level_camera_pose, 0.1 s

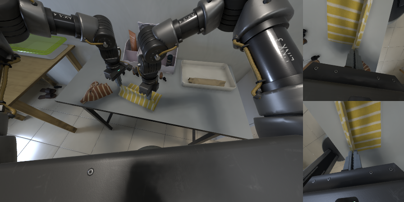R -14 459 316, -3 100 -7, 46 7 89, 4. L -193 460 411, -3 100 -7, -46 -7 -89, 2. Base. Head -5 58. Camera 558, 0 85 53, 100 0 0
R497615329497600493546507589004 L452615353497600493454493411002 B500500500 E500500

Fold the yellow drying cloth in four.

R499616332496600493546508589000 L453617356496600492454491412000
